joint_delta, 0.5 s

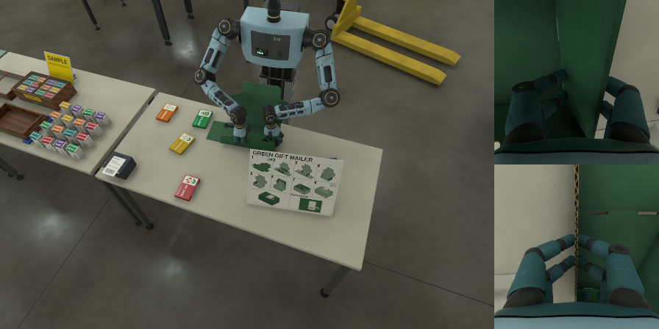R joints 43 24 -69 90 48 -88 -125, 433 -75 850, 0 1 -100, -100 -6 0, 0, tips 19 -7 127, 19 6 127, -19 5 126, -19 -8 127. L joints 41 28 -75 99 43 -93 -22, 380 97 835, 0 13 -99, -3 99 13, 27, tips 18 23 129, 19 -20 128, -19 -20 128, -19 22 129. Torso joints 794. Base. Camera 1423 316 2190, -52 -20 -83, -29 96 -4

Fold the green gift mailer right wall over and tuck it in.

R497496496487501504494500t500513493i500477485m500479486r500526483 L498498497486499505494483t500491497i500516495m500516495r500482493 T499 B500500500
